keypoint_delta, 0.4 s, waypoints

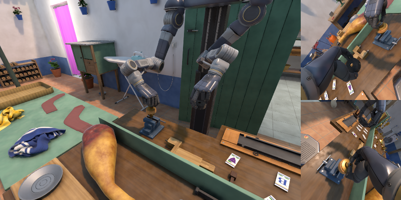R -13 386 656, 0 100 0, 86 0 -51, 7, tips 18 29 106, 18 59 109, 6 44 74, -10 40 66, -22 39 60. L 215 322 565, 0 100 0, 84 0 55, 52, tips 15 -12 124, 24 -79 125, 6 -79 125, -10 -43 56, -22 -42 51. Base. Camera 555, -2 46 89, 100 4 0

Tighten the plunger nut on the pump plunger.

R500500500506501496494501504t502519490i504483488m500500497r500500497l501500498 L500500500488500491513500508t500488499i499505499m500506499r500500500l500500500 B500500500
